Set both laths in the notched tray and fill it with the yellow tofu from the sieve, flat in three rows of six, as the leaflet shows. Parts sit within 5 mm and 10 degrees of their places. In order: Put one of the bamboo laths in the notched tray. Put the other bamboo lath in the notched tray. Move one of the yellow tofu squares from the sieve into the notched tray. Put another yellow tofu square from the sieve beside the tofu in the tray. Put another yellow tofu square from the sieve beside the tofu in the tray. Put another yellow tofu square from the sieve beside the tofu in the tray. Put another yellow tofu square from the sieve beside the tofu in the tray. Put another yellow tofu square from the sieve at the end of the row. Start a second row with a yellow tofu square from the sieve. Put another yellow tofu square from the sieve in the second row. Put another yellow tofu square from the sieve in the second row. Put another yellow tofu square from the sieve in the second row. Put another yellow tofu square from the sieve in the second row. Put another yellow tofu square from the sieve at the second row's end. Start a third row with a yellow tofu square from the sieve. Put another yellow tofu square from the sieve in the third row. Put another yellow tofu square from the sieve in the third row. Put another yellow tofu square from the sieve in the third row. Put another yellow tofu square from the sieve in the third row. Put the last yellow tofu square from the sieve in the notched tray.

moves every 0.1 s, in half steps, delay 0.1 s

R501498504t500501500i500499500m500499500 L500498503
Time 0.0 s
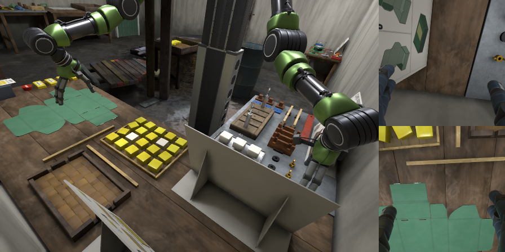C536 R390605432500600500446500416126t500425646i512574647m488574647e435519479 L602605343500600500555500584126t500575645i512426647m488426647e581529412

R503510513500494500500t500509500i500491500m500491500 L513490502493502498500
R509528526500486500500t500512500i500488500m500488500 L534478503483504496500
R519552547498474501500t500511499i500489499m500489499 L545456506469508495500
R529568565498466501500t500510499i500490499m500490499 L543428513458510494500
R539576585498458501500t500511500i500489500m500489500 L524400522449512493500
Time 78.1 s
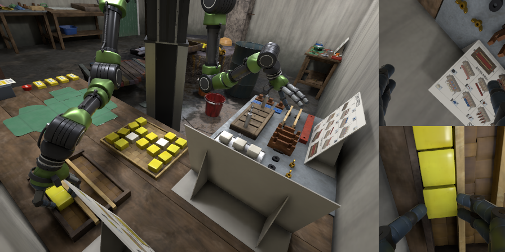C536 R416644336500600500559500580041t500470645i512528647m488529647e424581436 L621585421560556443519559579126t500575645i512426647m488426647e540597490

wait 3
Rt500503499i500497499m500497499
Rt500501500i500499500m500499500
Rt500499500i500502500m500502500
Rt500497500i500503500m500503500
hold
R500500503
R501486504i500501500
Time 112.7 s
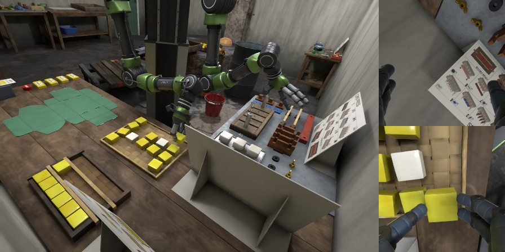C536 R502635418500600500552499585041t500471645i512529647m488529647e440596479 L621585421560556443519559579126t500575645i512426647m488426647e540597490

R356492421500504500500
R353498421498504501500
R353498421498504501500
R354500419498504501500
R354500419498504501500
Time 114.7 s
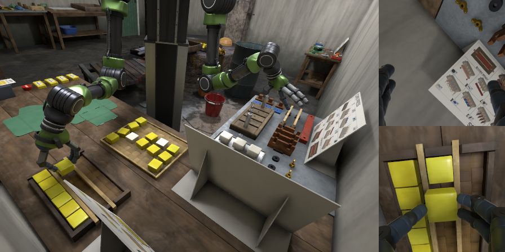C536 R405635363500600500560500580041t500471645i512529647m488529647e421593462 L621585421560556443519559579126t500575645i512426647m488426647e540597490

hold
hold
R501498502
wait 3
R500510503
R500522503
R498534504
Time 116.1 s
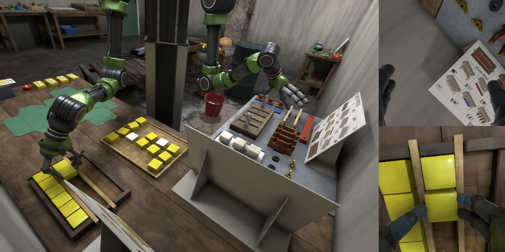C536 R405643363500600500560500580041t500471645i512529647m488529647e421594463 L621585421560556443519559579126t500575645i512426647m488426647e540597490

R498510501
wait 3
Rt500503499i500497499m500497499
Rt500501500i500499500m500499500
Rt500499500i500502500m500502500
Rt500498500i500503500m500503500
Rt500498500
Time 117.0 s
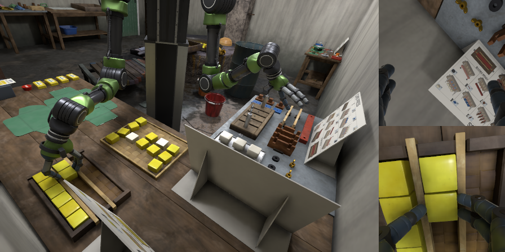C536 R405645363500600500560500580044t500469645i512530647m488530647e421594464 L621585421560556443519559579126t500575645i512426647m488426647e540597490

hold
R501484504
R505458506
R531444518500498500500
R574448537500496500500
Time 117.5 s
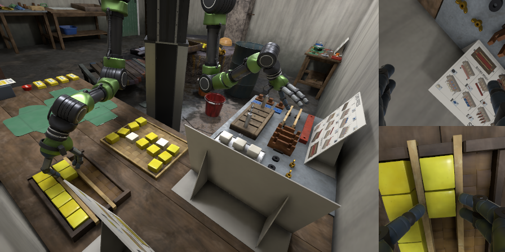C536 R405641364500600500560500580047t500468645i512532647m488532647e421594464 L621585421560556443519559579126t500575645i512426647m488426647e540597490

R613466555
R638480566500496500500
R646492569502494499500
R648498571502494499500
R648500571502494499500
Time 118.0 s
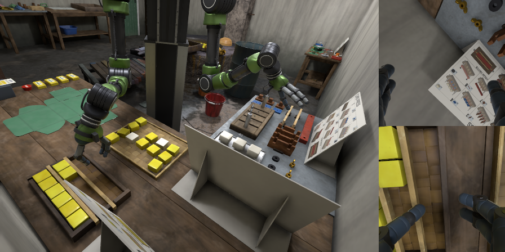C536 R431636375500600500557500582047t500468645i512532647m488532647e426596473 L621585421560556443519559579126t500575645i512426647m488426647e540597490

R648500571
R649500572502496499500
R649498572502494499500
R649498572
R649500570502494499500
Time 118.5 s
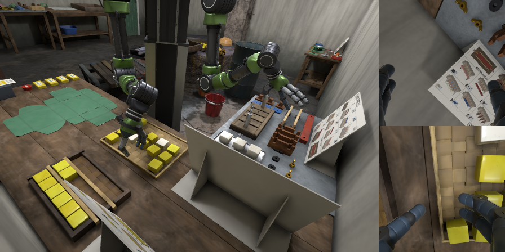C536 R462636390499600500554500584047t500468645i512532647m488532647e429597479 L621585421560556443519559579126t500575645i512426647m488426647e540597490

R646500569
R645500568502494499500
R631500564
R608500552502496499500
R574500537
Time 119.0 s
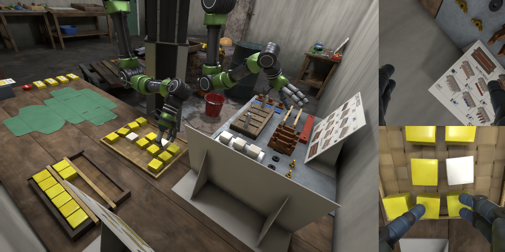C536 R493636404499600500551500586047t500468645i512532647m488532647e438596477 L621585421560556443519559579126t500575645i512426647m488426647e540597490

R539500521
hold
hold
hold
hold
R500516497499500498500
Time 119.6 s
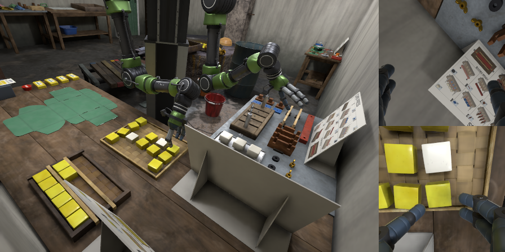C536 R500636408500600501550500586047t500468645i512532647m488532647e442595475 L621585421560556443519559579126t500575645i512426647m488426647e540597490

R500534494
R499542496
R497538497
R498528501
R500520503
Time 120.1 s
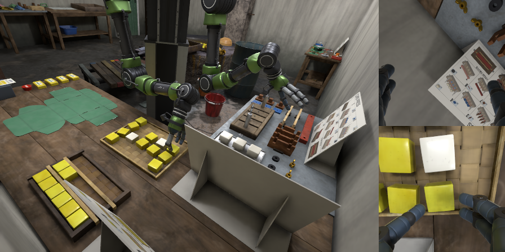C536 R500642407500600500550500586047t500468645i512532647m488532647e442595476 L621585421560556443519559579126t500575645i512426647m488426647e540597490

R500512506
R500508506
hold
hold
R498500501
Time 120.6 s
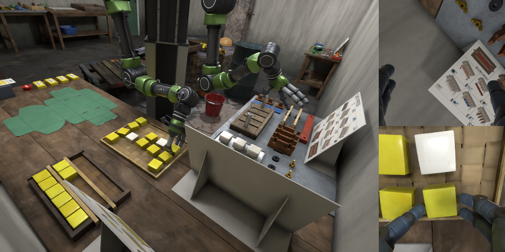C536 R501645407500600500550500586047t500468645i512532647m488532647e442595476 L621585421560556443519559579126t500575645i512426647m488426647e540597490

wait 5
R496498501
hold
hold
hold
Rt500504500i500496500m500496500
Rt500505500i500495500m500495500
Ri500495500m500495500
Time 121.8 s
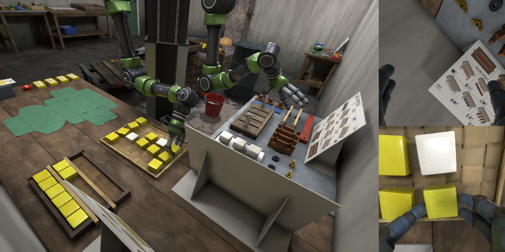C536 R500645407500600500550500586044t500469645i512530647m488530647e441595476 L621585421560556443519559579126t500575645i512426647m488426647e540597490

Rt500501500i500499500m500499500
Rt500504499i500497499m500497499
Rt500507498i500495498m500494498
R498494501i500495499
R498472501i500495499
R493446498
R465432480
R428434459500502500500
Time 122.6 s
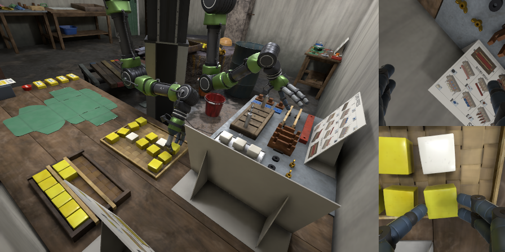C536 R500642407500600500550500586041t500471645i512529646m488529646e442595476 L621585421560556443519559579126t500575645i512426647m488426647e540597490

R393456436500504500500
R374476424
R364492419500504500500
R363498417498506501500
R362498416498506501500
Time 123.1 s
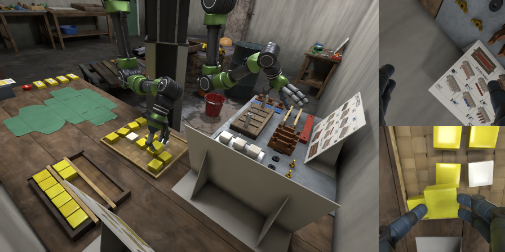C536 R483633396501600500552499586041t500471645i512529646m488529646e436596475 L621585421560556443519559579126t500575645i512426647m488426647e540597490

R362498416498506501500
R362498416498506501500
R362498416
R362500416498504501500
R362500416498506501500
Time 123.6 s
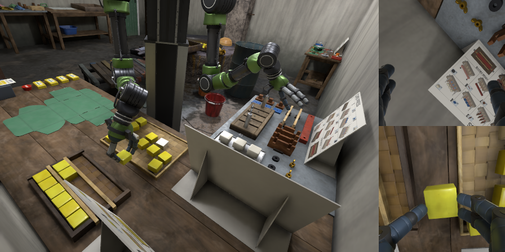C536 R450633376501600501556499583041t500471645i512529646m488529646e431595470 L621585421560556443519559579126t500575645i512426647m488426647e540597490

R364502419
R370502422498506501500
R390504433
R413504448
R448504471
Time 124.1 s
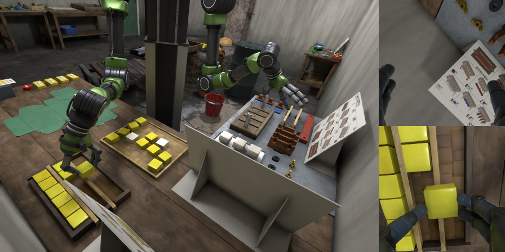C536 R422634359501600501559499581041t500471645i512529646m488529646e426592458 L621585421560556443519559579126t500575645i512426647m488426647e540597490

R475500487
hold
hold
hold
hold
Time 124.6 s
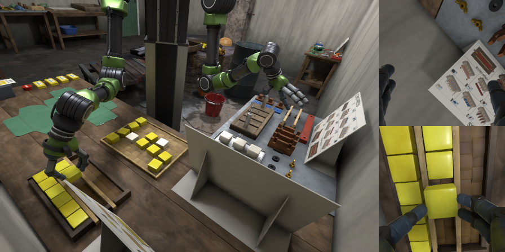C536 R416634355500600500559500581041t500471645i512529646m488529646e424591454 L621585421560556443519559579126t500575645i512426647m488426647e540597490

hold
R498512504500502500500
R498524504
R497536505
R498538504499502498500
R497538505
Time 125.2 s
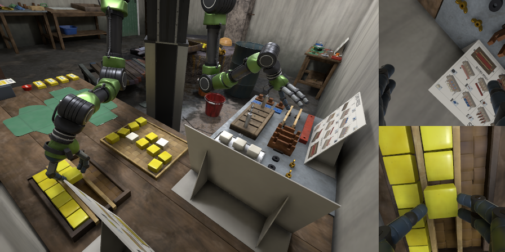C536 R416638355500600500559500580041t500471645i512529646m488529646e424591455 L621585421560556443519559579126t500575645i512426647m488426647e540597490

R497534505
R498528504
R500520503
R498510501
hold
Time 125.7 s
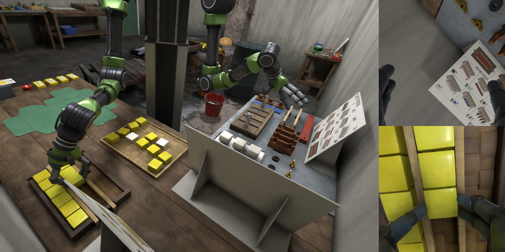C536 R415645356501600500560500580041t500471645i512529646m488529646e424591456 L621585421560556443519559579126t500575645i512426647m488426647e540597490

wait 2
Rt500503500i500497500m500497500
Rt500501500i500499500m500499500
Rt500498500i500502500m500502500
Rt500498500i500502500m500502500
hold
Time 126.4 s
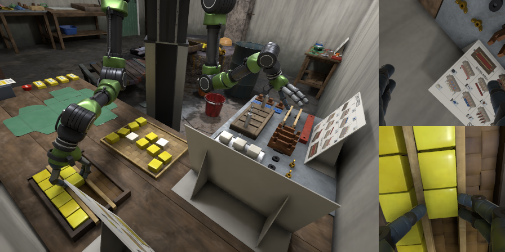C536 R415645355501600500560500580044t500469645i512530647m488531647e424591456 L621585421560556443519559579126t500575645i512426647m488426647e540597490

hold
R503486503
R504462505
R527446516
R564446538500502500500t500499500i500501500
R602462557
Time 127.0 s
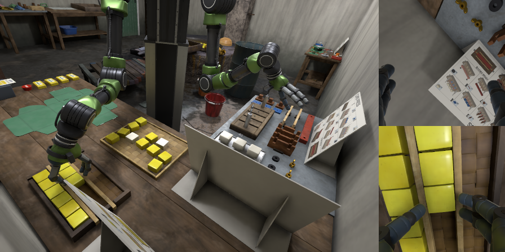C536 R416641356501600500560500580045t500469645i512531647m488531647e424592457 L621585421560556443519559579126t500575645i512426647m488426647e540597490

R624480570501504502500
R632492574t500499500
R635498577501504502500
R636498576502504499500
R635500577502504499500
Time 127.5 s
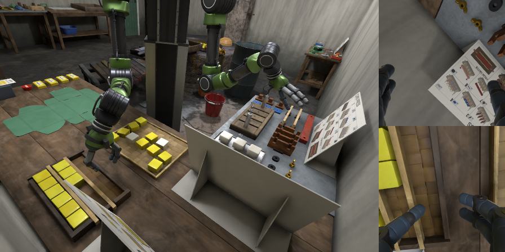C536 R441636370500600500562501579047t500467645i512532647m488531647e430594466 L621585421560556443519559579126t500575645i512426647m488426647e540597490

R635500577502504499500
R635500577502504499500
R635498574502504499500
R631500572
R617500566502504499500
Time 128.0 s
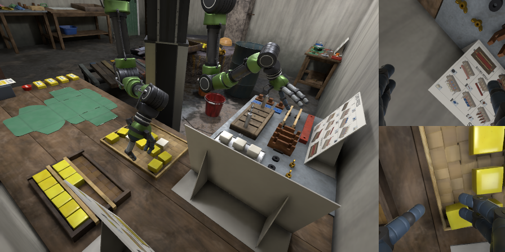C536 R471636386499600500564501577047t500467645i512532647m488531647e436595471 L621585421560556443519559579126t500575645i512426647m488426647e540597490

R595500556
R565500539
R534500521
hold
hold
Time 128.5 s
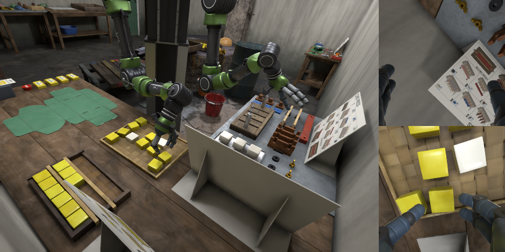C536 R490636396500600500566500576047t500467645i512532647m488531647e442594471 L621585421560556443519559579126t500575645i512426647m488426647e540597490

R498498501
hold
R498500501
R497516500
R496532498
R496540498
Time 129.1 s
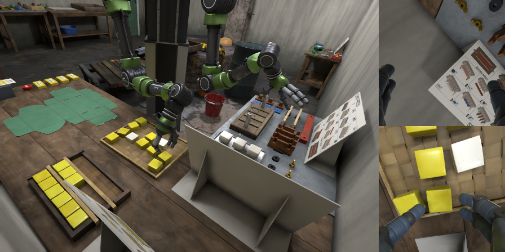C536 R490637396500600500565500576047t500467645i512532647m488531647e442594471 L621585421560556443519559579126t500575645i512426647m488426647e540597490

R497536500
R498526501
R500518503
R500512503
R498510504
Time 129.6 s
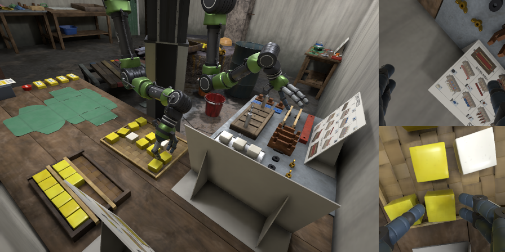C536 R490644396500600501566500576047t500467645i512532647m488531647e442594471 L621585421560556443519559579126t500575645i512426647m488426647e540597490

R498506504
hold
hold
hold
Rt500505500i500495500m500495500
hold
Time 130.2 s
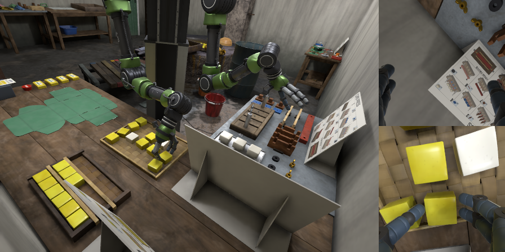C536 R490645396500600501565500576047t500467645i512532647m488531647e442594471 L621585421560556443519559579126t500575645i512426647m488426647e540597490

R498498501i500495500m500495500
Rt500501500i500499500m500499500
Rt500505499i500497499m500497499
Rt500507499i500495499m500495499
R498484501
R498460501t500507499i500494499m500494499
R481438490
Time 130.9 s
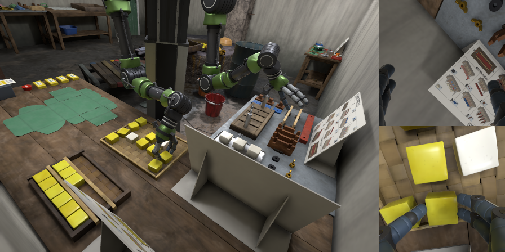C536 R490645396500600501565500576041t500470645i512529647m488529647e442594471 L621585421560556443519559579126t500575645i512426647m488426647e540597490

R451430471500498500500
R418442447500496500500
R392464429
R377486418500496500500
R372496415498496501500
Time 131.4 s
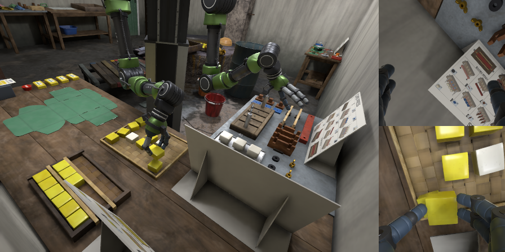C536 R479633388500600501564499577041t500470646i512529647m488528647e439594469 L621585421560556443519559579126t500575645i512426647m488426647e540597490

R370498413497496500500
R370498413497496500500
R370498413497496500500
R370498413498496501500
R372500415498496501500
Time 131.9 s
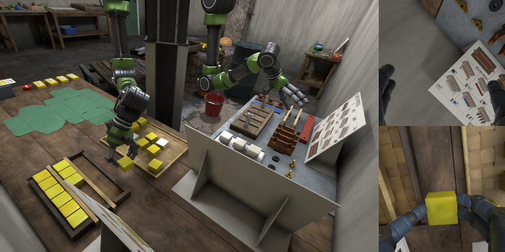C536 R452633370501600501562499579041t500470646i512529647m488528647e433593463 L621585421560556443519559579126t500575645i512426647m488426647e540597490

R376502417498496501500
R388504425497496500500
R408504439
R436502460
R466502479
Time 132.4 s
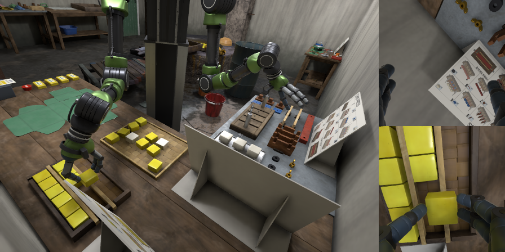C536 R427634352501600500560499580041t500470646i512529647m488528647e427589452 L621585421560556443519559579126t500575645i512426647m488426647e540597490

hold
hold
hold
R500498503
hold
R500504503
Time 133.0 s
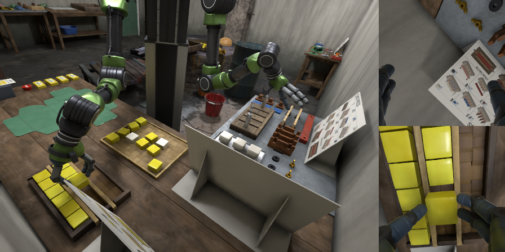C536 R423634350501600500560500580041t500470646i512529647m488528647e426588450 L621585421560556443519559579126t500575645i512426647m488426647e540597490

R498516504501498502500
R500528506
R498536504
R498540504
R495538504
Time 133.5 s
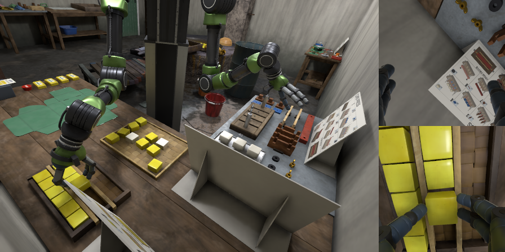C536 R423639350500600500559500581041t500470646i512529647m488528647e426589450 L621585421560556443519559579126t500575645i512426647m488426647e540597490

R497532505
R498522504
R500514503
R498506501
hold
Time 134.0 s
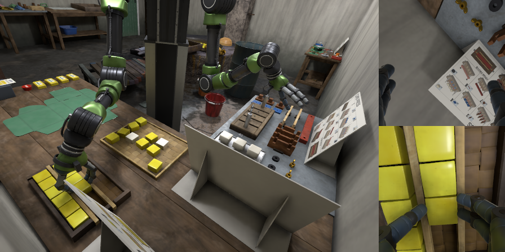C536 R422645351500600500559500581041t500470646i512529647m488528647e426589451 L621585421560556443519559579126t500575645i512426647m488426647e540597490

hold
hold
Rt500505499i500496499m500496499
Rt500502500i500499500m500499500
Rt500499500i500501500m500501500
Rt500498500i500502500m500502500
Rt500497500i500503500m500503500
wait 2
Rt500498500
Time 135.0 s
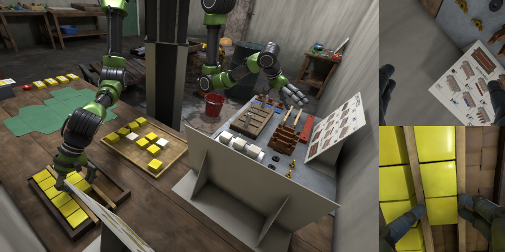C536 R422645351500600500559500581046t500468646i512532647m488531647e426589451 L621585421560556443519559579126t500575645i512426647m488426647e540597490

R498496501
R500476503
R508454506t500498500
R541444523500498500500t500499500
R577452544500494500500t500501500
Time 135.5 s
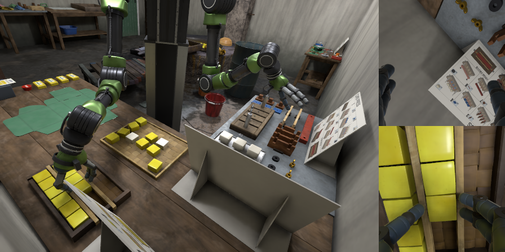C536 R422642351500600500559500581048t500466646i512532647m488532647e426589451 L621585421560556443519559579126t500575645i512426647m488426647e540597490

R607470561500492500500t500501500
R622486569500492500500
R629494571500492500500
R631498572502492499500
R631500572502492499500
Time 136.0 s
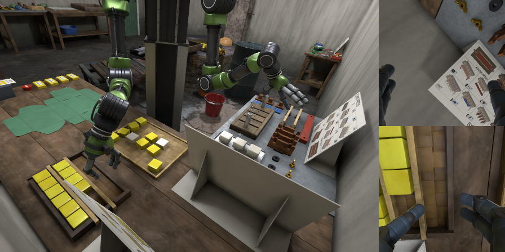C536 R444636362499600499555501584048t500467646i512532647m488532647e431592460 L621585421560556443519559579126t500575645i512426647m488426647e540597490

R629500571502492499500
R625500569502492499500
R620500566502492499500
R601500556502492499500
R577500544
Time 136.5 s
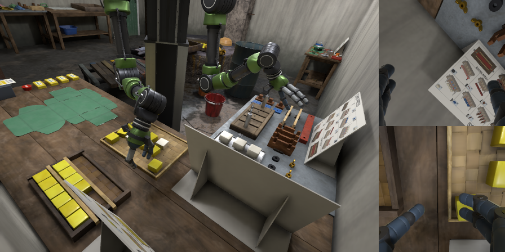C536 R471636377499600500550500587048t500467646i512532647m488532647e437593466 L621585421560556443519559579126t500575645i512426647m488426647e540597490

R545500528499496498500
hold
hold
R498498501
hold
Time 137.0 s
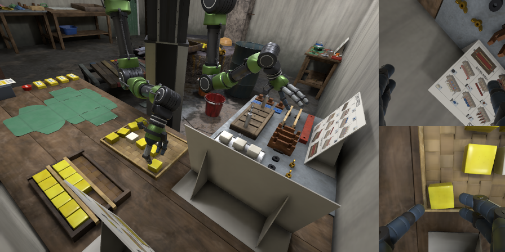C536 R482636382500600499547501588048t500467646i512532647m488532647e440593467 L621585421560556443519559579126t500575645i512426647m488426647e540597490

hold
R498516501502500499500t500499500i500501500m500502500
R497534500
R497544500m500501500
R497540500t500499500
R498530501500500500500
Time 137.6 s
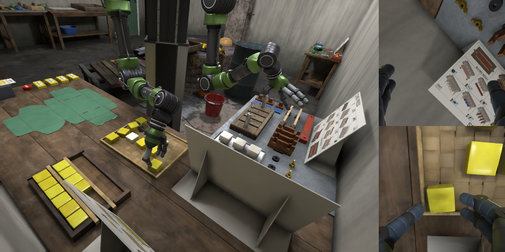C536 R482641382500600500547499588050t500466646i512533647m488533647e440593467 L621585421560556443519559579126t500575645i512426647m488426647e540597490

R498522501
hold
hold
R498500501
hold
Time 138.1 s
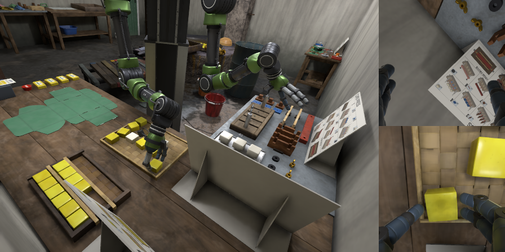C536 R482645382500600501547499588050t500466646i512533647m488533647e440593467 L621585421560556443519559579126t500575645i512426647m488426647e540597490

hold
Rt500505500i500495500m500495500
hold
Rt500505500i500494500m500494500
Rt500506500i500494500m500494500
Rt500503499i500498499m500498499
Rt500506499i500496499m500496499
Rt500507497i500495498m500495498
Rt500507498
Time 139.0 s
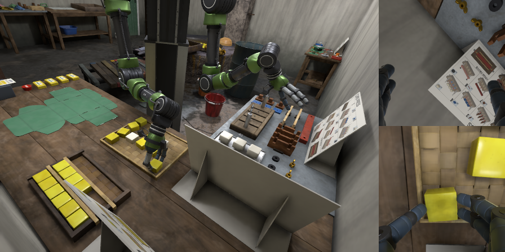C536 R482645382500600501547499588042t500470646i512529647m488529647e440593467 L621585421560556443519559579126t500575645i512426647m488426647e540597490

R498486501i500494499m500494499
R498462501t500507499
R487442490500502500500
R462430472500504500500
R433440449500506500500
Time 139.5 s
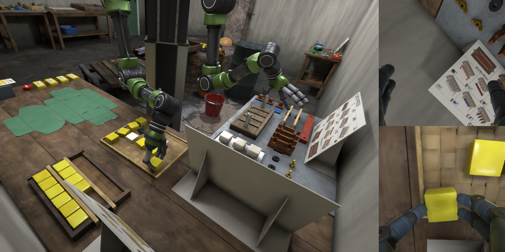C536 R482641382500600500547499588041t500471645i512529647m488529647e440593467 L621585421560556443519559579126t500575645i512426647m488426647e540597490

R408462429500508500500
R393482415500508500500
R386494410500510500500
R383498410500510500500
R385498409498510501500
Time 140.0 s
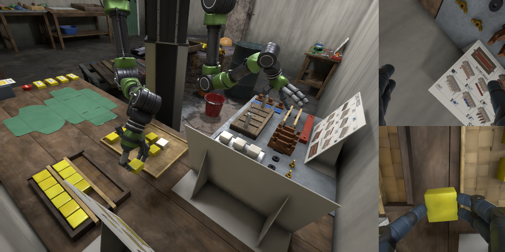C536 R464633367501600501552499585041t500471645i512529647m488529647e437591459 L621585421560556443519559579126t500575645i512426647m488426647e540597490

R386500410498510501500
R390502415498510501500
R401504424498508501500
R419504440498506501500
R444504459
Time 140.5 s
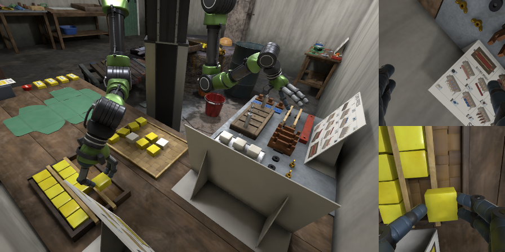C536 R440634348500600501558499581041t500471645i512529647m488529647e432586446 L621585421560556443519559579126t500575645i512426647m488426647e540597490

hold
R489500493
hold
hold
hold
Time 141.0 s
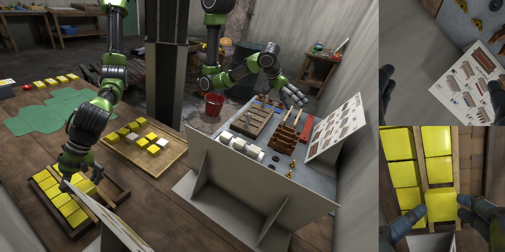C536 R433634342500600501559499581041t500471645i512529647m488529647e430584441 L621585421560556443519559579126t500575645i512426647m488426647e540597490

R500510503499502498500
R500522503
R500534503
R500538503
R498538504
